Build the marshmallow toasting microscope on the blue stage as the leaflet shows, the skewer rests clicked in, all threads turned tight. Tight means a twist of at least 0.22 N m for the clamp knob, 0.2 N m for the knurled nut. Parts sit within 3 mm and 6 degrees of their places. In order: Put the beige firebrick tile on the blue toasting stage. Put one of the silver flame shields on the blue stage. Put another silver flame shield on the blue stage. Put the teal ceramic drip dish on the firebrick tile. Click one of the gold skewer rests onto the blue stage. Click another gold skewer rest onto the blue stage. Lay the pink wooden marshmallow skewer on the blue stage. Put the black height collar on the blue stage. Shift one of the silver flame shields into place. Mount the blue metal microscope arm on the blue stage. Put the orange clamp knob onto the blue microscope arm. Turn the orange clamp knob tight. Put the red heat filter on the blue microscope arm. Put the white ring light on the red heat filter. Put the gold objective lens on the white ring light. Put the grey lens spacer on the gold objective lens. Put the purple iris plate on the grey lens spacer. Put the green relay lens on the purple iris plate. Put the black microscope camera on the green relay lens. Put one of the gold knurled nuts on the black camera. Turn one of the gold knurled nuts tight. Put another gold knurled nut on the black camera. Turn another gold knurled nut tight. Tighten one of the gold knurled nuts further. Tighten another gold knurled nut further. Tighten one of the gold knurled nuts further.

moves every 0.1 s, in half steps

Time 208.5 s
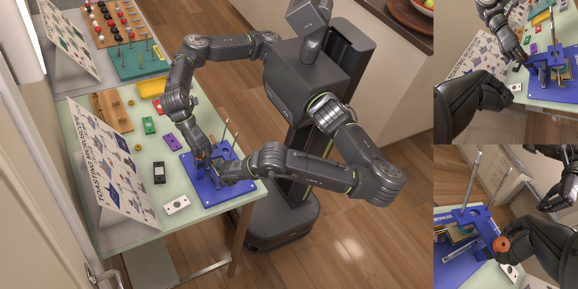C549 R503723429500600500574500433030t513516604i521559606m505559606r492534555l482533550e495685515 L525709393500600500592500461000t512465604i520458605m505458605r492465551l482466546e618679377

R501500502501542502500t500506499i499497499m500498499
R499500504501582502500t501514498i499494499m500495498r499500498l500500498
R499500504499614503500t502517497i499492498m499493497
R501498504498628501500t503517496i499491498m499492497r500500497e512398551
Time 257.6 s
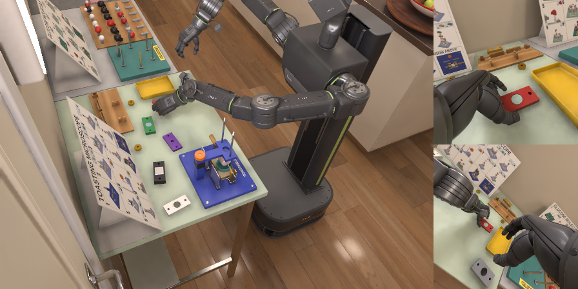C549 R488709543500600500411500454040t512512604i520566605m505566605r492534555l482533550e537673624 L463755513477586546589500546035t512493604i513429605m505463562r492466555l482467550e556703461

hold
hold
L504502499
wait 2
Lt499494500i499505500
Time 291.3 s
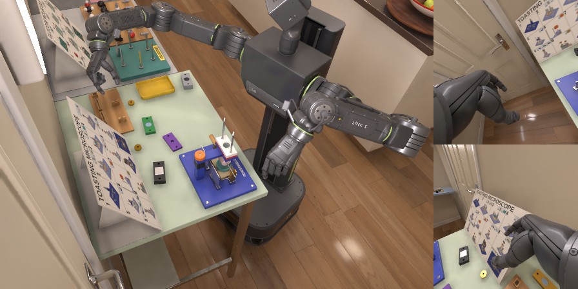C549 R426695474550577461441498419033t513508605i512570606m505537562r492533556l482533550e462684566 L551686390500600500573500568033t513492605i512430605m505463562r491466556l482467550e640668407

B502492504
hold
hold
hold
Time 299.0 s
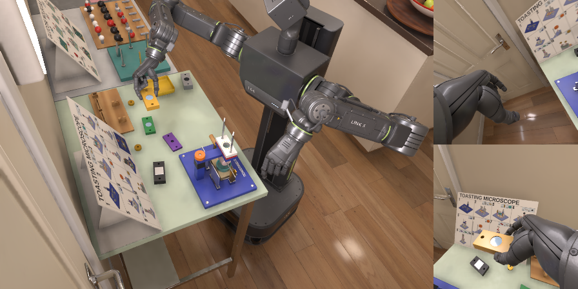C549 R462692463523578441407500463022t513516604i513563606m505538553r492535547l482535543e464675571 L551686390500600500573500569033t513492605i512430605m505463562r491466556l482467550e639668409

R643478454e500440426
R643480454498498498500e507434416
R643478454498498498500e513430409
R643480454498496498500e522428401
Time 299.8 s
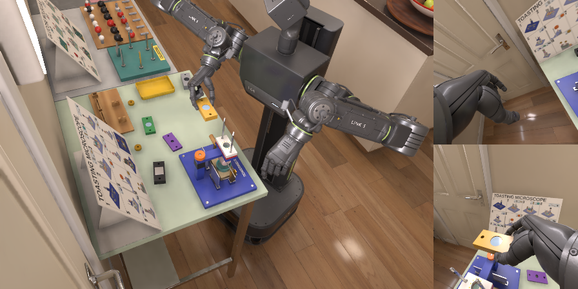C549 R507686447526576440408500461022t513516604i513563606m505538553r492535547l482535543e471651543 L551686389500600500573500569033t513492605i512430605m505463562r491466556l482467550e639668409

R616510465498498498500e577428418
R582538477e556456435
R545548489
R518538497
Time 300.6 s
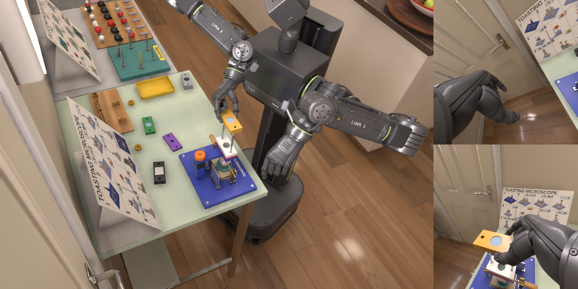C549 R523692442527575439408500460022t513516604i513563606m505538553r492535547l482535543e482642530 L551686389500600500573500569033t513492605i512430605m505463562r491466556l482467550e639668409

hold
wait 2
R498498506
hold
hold
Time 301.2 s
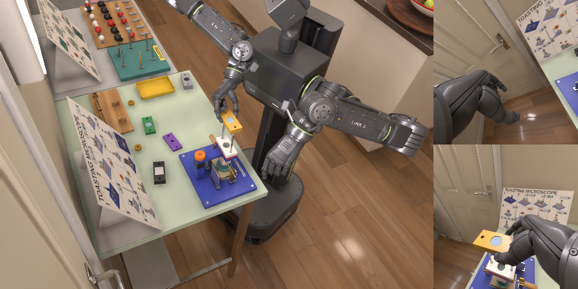C549 R523692442527575439408500460022t513516604i513563606m505538553r492535547l482535543e481642530 L551686389500600500573500569033t513492605i512430605m505463562r491466556l482467550e639668409

hold
hold
R500510504
R500518506
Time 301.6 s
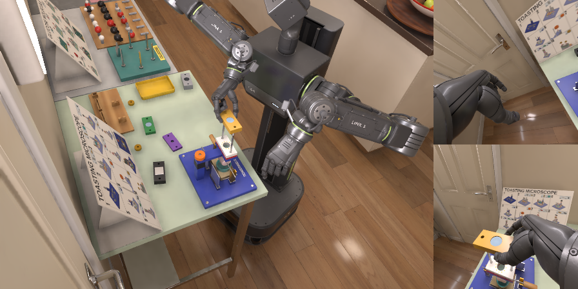C549 R523693442527575439408500460022t513516604i513563606m505538553r492535547l482535543e481642530 L551686389500600500573500569033t513492605i512430605m505463562r491466556l482467550e639668409

R500524506
R500522506
hold
R500508504
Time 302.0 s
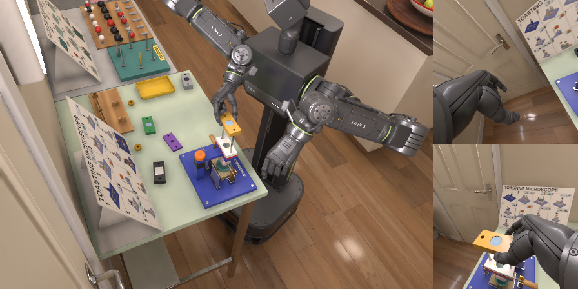C549 R523696442527575439408500460022t513516604i513563606m505538553r492535547l482535543e481644529 L551686389500600500573500569033t513492605i512430605m505463562r491466556l482467550e639668409

hold
hold
hold
hold
R500508504t503516497r500501499
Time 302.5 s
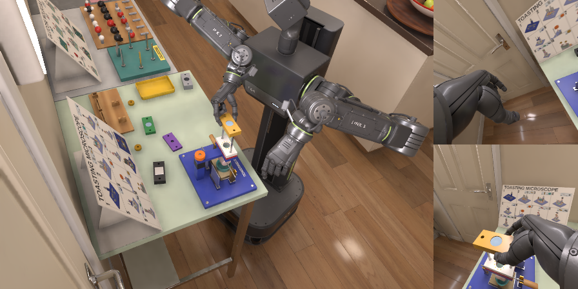C549 R523697442527575439408500460022t513516604i513563606m505538553r492535547l482535543e480644528 L551686389500600500573500569033t513492605i512430605m505463562r491466556l482467550e639668409

R500518502
R500530502498502502500
R500538502e499508480
R500546502e499510476
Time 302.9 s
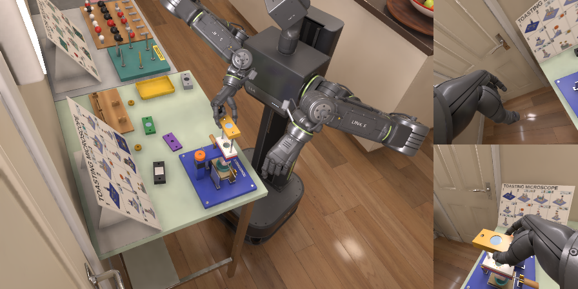C549 R522701443526575439408499461022t515515605i513563606m505538553r492536547l482535542e480645527 L551686390500600500573500569033t513492605i512430605m505463562r491466556l482467550e639668409

R500548500500500500500t499516497e498514474
R500544502e495516476
R500544504e493518476
R500544504e494520474
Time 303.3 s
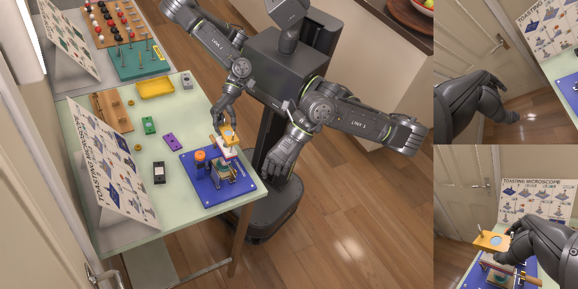C549 R522709442526575439408499460022t514515605i513562606m505538553r492536547l482535542e480647523 L551686389500600500573500569033t513492605i512430605m505463562r491466556l482467550e639668409

R500544504e494520474
R500542504e496520474
R500540504e496520474
R500536502e495520476
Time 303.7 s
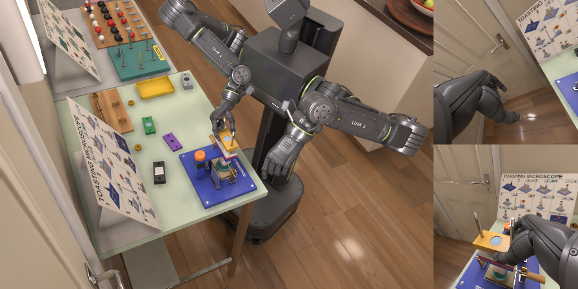C549 R522716442526575439408499461022t513515605i513562606m505538553r492536547l482535542e479650518 L551686389500600500573500569033t513492605i512430605m505463562r491466556l482467550e639668409

R500532502e497518480
hold
R500510504
R500504504
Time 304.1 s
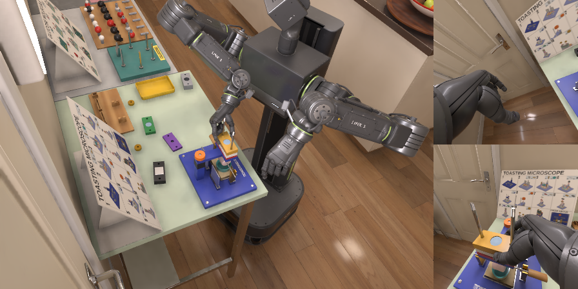C549 R522719442526575439408499460022t513515605i513562606m505538553r492536547l482535542e479652516 L551686389500600500573500569033t513492605i512430605m505463562r491466556l482468550e639668409

hold
hold
hold
Rt500508499i500492499
Rt500499500i499500500
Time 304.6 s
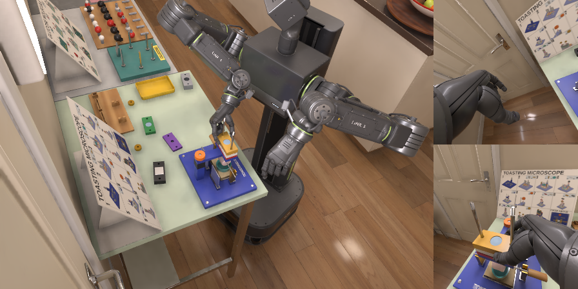C549 R522719442526575439408499460023t513515605i513563606m505538553r492536547l482535542e479652516 L551686389500600500573500569033t513492605i512430605m505463562r491466556l482467550e639668409

R500498502i500501500
Rt500499500i500502500
Rt500498500
Rt500498500i500502500
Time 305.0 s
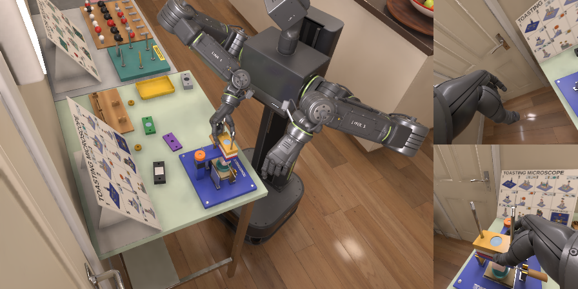C549 R522719442526575439408499460026t513512605i512565606m505538553r492536547l482535542e479652516 L551686389500600500573500569033t513492605i512430605m505463562r491466556l482468550e639668409

Rt500494500i500506500m500499503r500499503l500499503
Rt499496500m500499506
Rm500499506r500499506l500498505
Rr500500504l500499503
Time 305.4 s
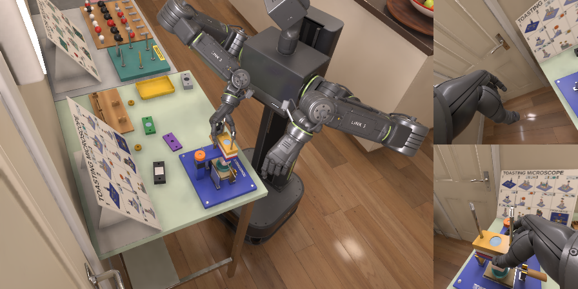C549 R522719443526575439408499460033t513508605i512571606m505536558r492534552l482533547e479652516 L551686390500600500573500569033t513492605i512430605m505463562r491466556l482467550e639668409

R502486500m500500504r500500502
R502462500m500500504r500500502l501500501
R502432500m500501505l501500501e506466540
R502404500m500501506l500500501e511456555
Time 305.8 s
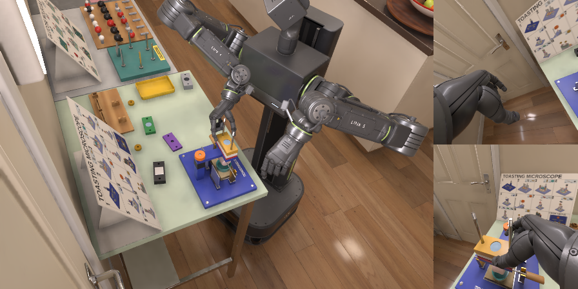C549 R522713443526575439408500461033t512508605i512571606m505537562r492534554l482533548e479650519 L551686390500600500573500569033t513492605i512430605m505463562r491466556l482467550e639668409

R504394500r500500501l500500502e513456559
R504398500e513462553
R504422502m500500501
R504450502m500500501r500499501
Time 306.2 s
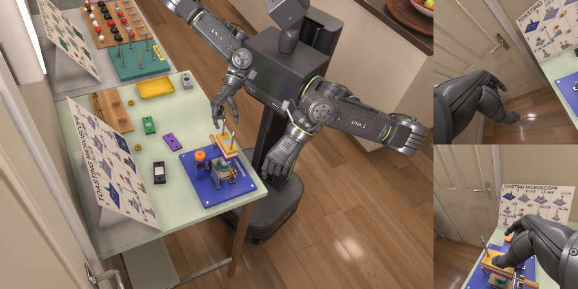C549 R522698442526575439408500460034t512508605i512571606m505537566r492534555l482533550e481644527 L551686389500600500573500569033t513492605i512430605m505463562r491466556l482467550e639668409

Rm500499498
Rm500499496
hold
hold
hold
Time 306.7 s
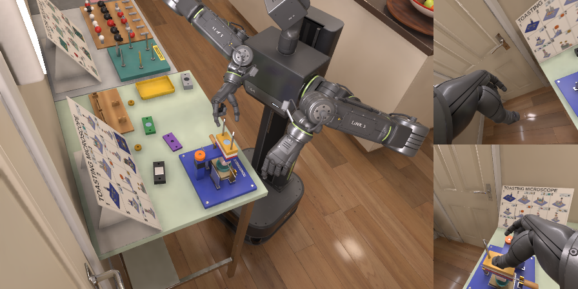C549 R523697442526575439408499460033t512508605i512571606m505536563r492534556l482533550e481643528 L551686389500600500573500569033t513492605i512430605m505463562r491466556l482468550e639668409

B498503494
B495508483
B491515470
B488521458
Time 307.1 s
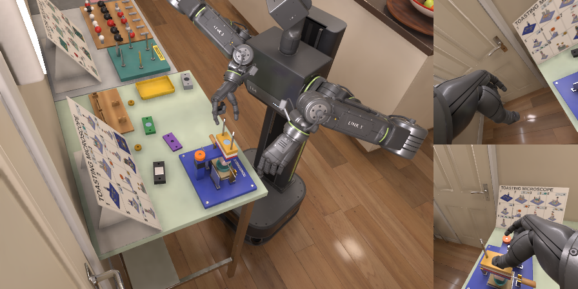C549 R522697445523575438406500465033t512508605i512571606m505536563r492534556l482533550e485643532 L548686390500600500576500565033t513492605i512430605m505463562r491466556l482467550e637668405

B485526448
B483530439
B481534431
B479537426
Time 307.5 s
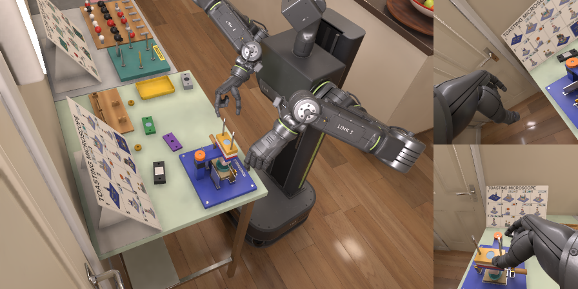C549 R524697452512575435402499481033t512508605i512571606m505536563r492534556l482533550e502643545 L539686394500600500586500551033t513492605i512430605m505463562r491466556l482467550e630668394

R500500502 B478539422
B478540421
B479540422
B479538425
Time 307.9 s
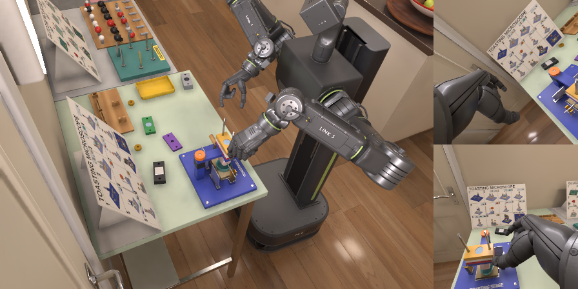C549 R527697462497575434400499504033t512508605i512571606m505536563r492534556l482533550e527643557 L530686402500600500595500530033t513492605i512430605m505463562r491466556l482467550e617668380

B480535429
B482532436
B485528445
B487522455
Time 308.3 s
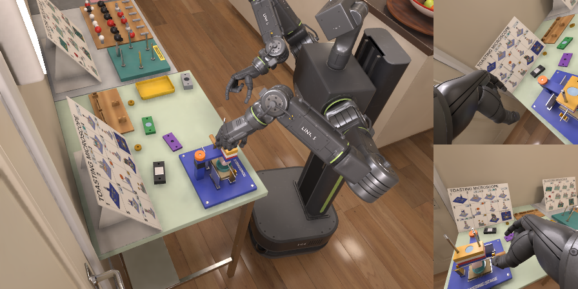C549 R532697469484575436403499523033t512508605i512571606m505536563r492534556l482533550e550643562 L523686409500600500599500511033t513492605i512430605m505463562r491466556l482467550e604668372

B490516467
B494510479
B498505491
hold
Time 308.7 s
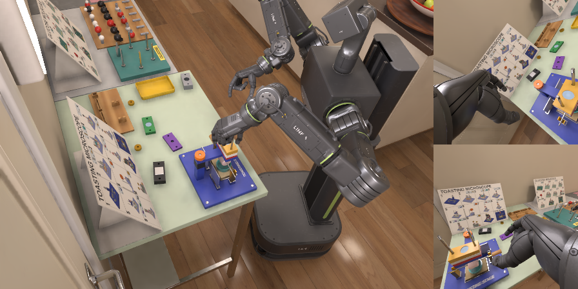C549 R534697471480575437405499530033t512508605i512571606m505536563r492534556l482533550e558643563 L520686412500600500600500504033t513492605i512430605m505463562r491466556l482467550e599668369

hold
hold
hold
E502500
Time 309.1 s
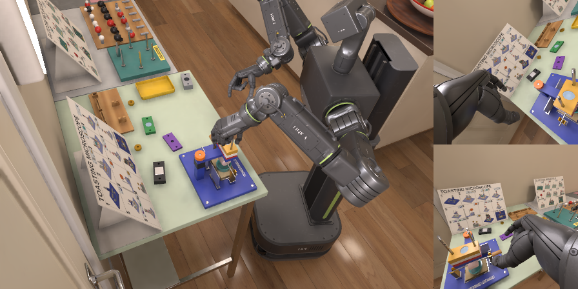C549 R533697471480575437405499530033t512508605i512571606m505536563r492534556l482533550e558643563 L520686412500600500600500504033t513492605i512430605m505463562r491466556l482467550e599668369

E518497
E548491
E582484
E608479
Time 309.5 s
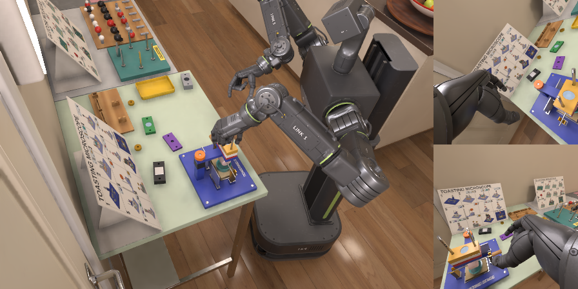C549 R533697471480575437405499530033t512508605i512571606m505536563r492534556l482533550e558643563 L520686412500600500600500504033t513492605i512430605m505463562r491466556l482467550e599668369

E618478
E608480
E580485
hold
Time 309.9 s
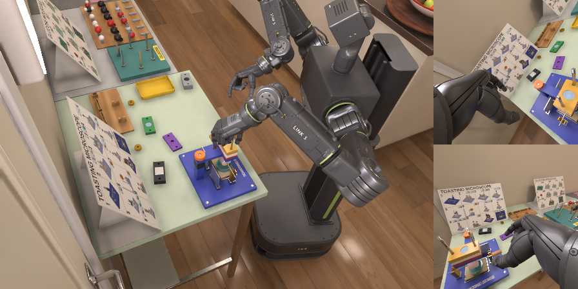C549 R533697471480575437405499530033t512508605i512571606m505536563r492534556l482533550e558643563 L520686412500600500600500504033t513492605i512430605m505463562r491466556l482467550e599668369

hold
hold
hold
hold
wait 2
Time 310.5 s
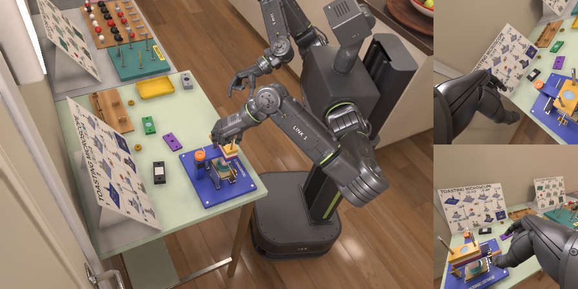C549 R533697471480575437405499530033t512508605i512571606m505536563r492534556l482533550e558643563 L520686412500600500600500504033t513492605i512430605m505463562r491466556l482467550e599668369

R489506526500496500500t500499500i500501500
R476516549502492500500
R459530579504488498500
R449544600506484498500e508568616
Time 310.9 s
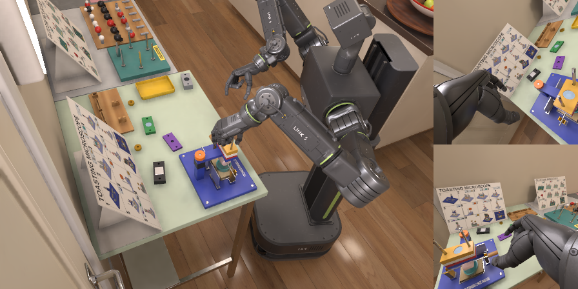C549 R530699477482575437404499527034t512507605i512571606m505536563r492534556l482533550e558647571 L520686412500600500600500504033t513492605i512430605m505463562r491466556l482467550e599668369

R442552610506482498500e518580627
R440556616506480498500e532584627
R440558616506480498500e540588619
R440558616506480500500e548586608
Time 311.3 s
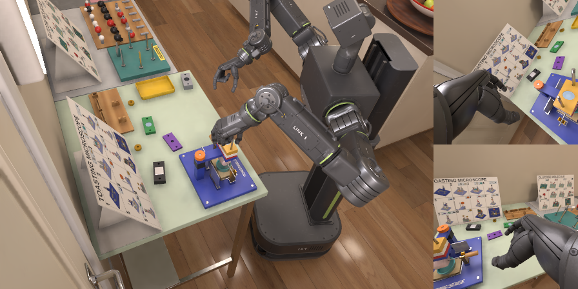C549 R521707494490578438401500516034t512507605i512572606m505536563r492534556l482533550e562660591 L520686412500600500600500504033t513492605i512430605m505463562r491466556l482467550e599668369

R440558616506480500500e553582592
R440558616508482500500e553584582
R438558616508482500500e550584568
R438558616508482500500e546582558
